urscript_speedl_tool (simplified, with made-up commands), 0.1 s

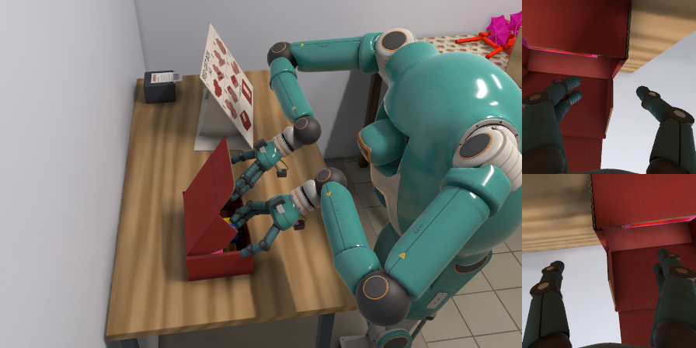R -83 795 989, -84 53 -13, 12 -6 -99, 126, tips 0 -75 146, 12 74 147, -12 74 147. L -46 797 777, -83 53 -15, 20 5 -98, 80, tips 0 49 146, 12 -48 147, -12 -48 147. Base. Camera 915, 0 62 78, 100 0 0

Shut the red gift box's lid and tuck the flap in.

right: speedl(in_tool([-0.001, -0.001, -0.069, -0.05, 0.17, -0.22]), a=5)
right: rq_move(0)
right: set_thumb([0.000, 0.000, 0.000])
right: set_index([0.000, 0.000, 0.000])
right: set_middle([0.000, 0.000, 0.000])
left: speedl(in_tool([-0.001, -0.001, -0.073, -0.02, 0.13, 0.19]), a=5)
left: rq_move(93)
left: set_thumb([0.000, 0.000, 0.000])
left: set_index([0.000, 0.000, 0.000])
left: set_middle([0.000, 0.000, 0.000])
set_base([0.000, 0.000, 0.00])
